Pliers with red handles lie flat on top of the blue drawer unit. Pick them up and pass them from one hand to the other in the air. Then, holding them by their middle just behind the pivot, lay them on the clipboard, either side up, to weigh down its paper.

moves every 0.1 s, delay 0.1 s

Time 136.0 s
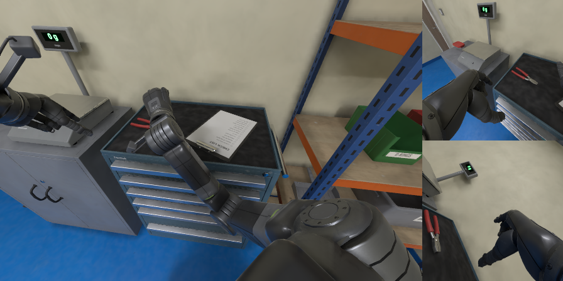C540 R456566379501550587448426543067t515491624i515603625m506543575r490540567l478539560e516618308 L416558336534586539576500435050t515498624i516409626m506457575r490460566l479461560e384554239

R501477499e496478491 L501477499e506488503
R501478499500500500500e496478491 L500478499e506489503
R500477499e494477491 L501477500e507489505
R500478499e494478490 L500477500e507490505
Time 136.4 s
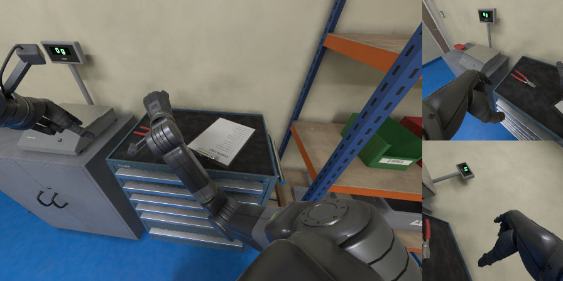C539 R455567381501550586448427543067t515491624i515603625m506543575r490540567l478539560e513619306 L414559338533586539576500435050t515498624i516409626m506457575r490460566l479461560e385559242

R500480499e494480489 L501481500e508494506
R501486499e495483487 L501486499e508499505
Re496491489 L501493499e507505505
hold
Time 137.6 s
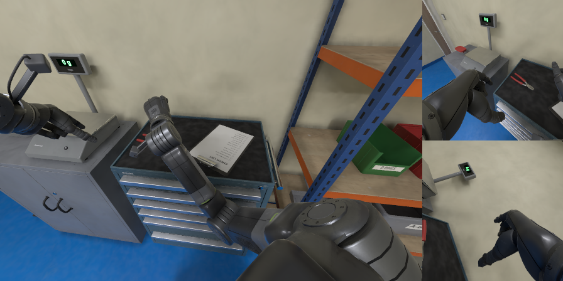C539 R451574387504554584442433545067t515491624i515603625m506543575r490540567l478539560e513618310 L414562338533586539576500435050t515498624i516409626m506457575r490460566l479461560e387566245

R482525533490495484500e519468549
R483523530490494483500e510468539
R484521527490493483500e500472528
R484520523491491483500
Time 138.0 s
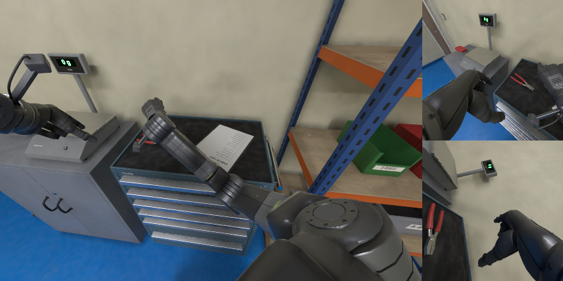C539 R444584399511562578426454548067t515491624i515603625m506543575r490540567l478539560e518606324 L414562338533586539576500435050t515498624i516409626m506457575r490460566l479461560e387566244

R484519521491491483500 L500499498
R485519521491490483500
R486518520492490484500
R487519519493489484500
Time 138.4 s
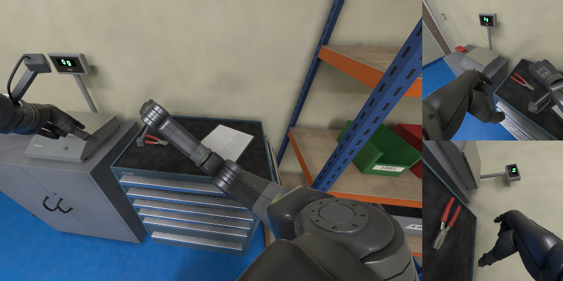C539 R438592407517567572412478542067t515491624i515603625m506543575r490540567l478539560e514597330 L414562338533586539576500435050t515498624i516409626m506457575r490460566l479461560e387566244

R489521518493489484500
R490522518494488484500
R492525518494488484500
R492527518495488485500
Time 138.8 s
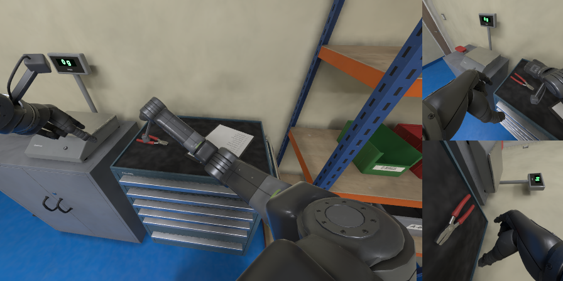C539 R434601415522569569404501529067t515491624i515603625m506543575r490540567l478539560e508588334 L414562338533586539576500435050t515498624i516409626m506457575r490460566l479461560e387566244

R494532517496489486500
R497534515497491488500
R501531511498495493500
R502522507499498497500
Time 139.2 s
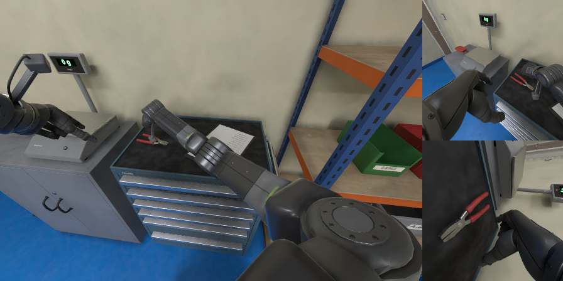C539 R433614421525568568403518518067t515491624i515603625m506543575r490540567l478539560e501579333 L414562338533586539576500435050t515498624i516409626m506457575r490460566l479461560e388566244

R502512503
hold
hold
hold
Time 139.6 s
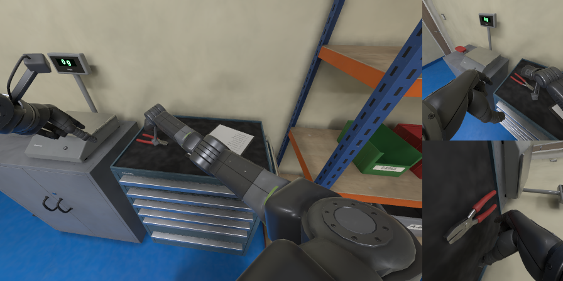C539 R433617422525568568403518517067t515491624i515603625m506543575r490540567l478539560e500578333 L414562338533586539576500435050t515498624i516409626m506457575r490460566l479461560e387566244

hold
hold
R502498498
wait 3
R501499498
R501501498
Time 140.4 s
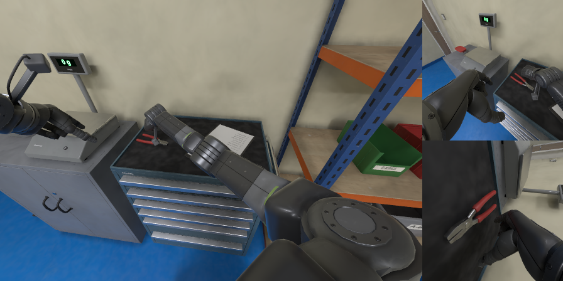C539 R433617422525569568403518517067t515491624i515603625m506543575r490540567l478539560e500579333 L414562338533586539576500435050t515498624i516409626m506457575r490460566l479461560e387566244

R501503498
R501505498501500501500
R501505498
R501505498
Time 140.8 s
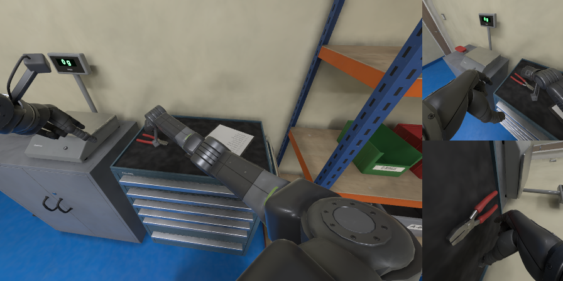C539 R433619422525568569403517517067t515491624i515603625m506543575r490540567l478539560e501580333 L414562338533586539576500435050t515498624i516409626m506457575r490460566l479461560e387566244

R501504499
R500505498
R501505498
R501505498
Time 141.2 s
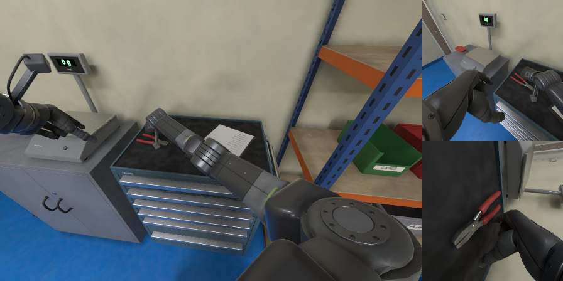C539 R433622422524568569403517517067t515491624i515603625m506543575r490540567l478539560e500581332 L414562338533586539576500435050t515498624i516409626m506457575r490460566l479461560e387566244

R501505498
R501505498
R501498498
hold
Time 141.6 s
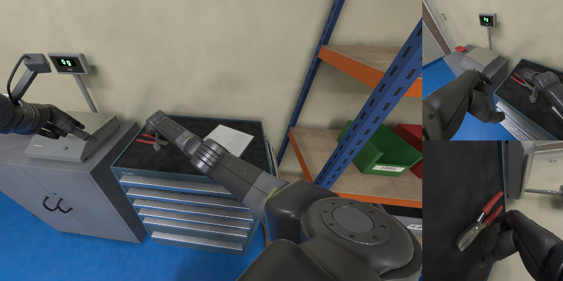C539 R433623422524568569403517517067t515491624i514602625m506543575r490540567l478539560e500581332 L414562338533586539576500435050t515498624i516409626m506457575r490460566l479461560e387566245

hold
hold
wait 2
R501498490
R501497482499500499500
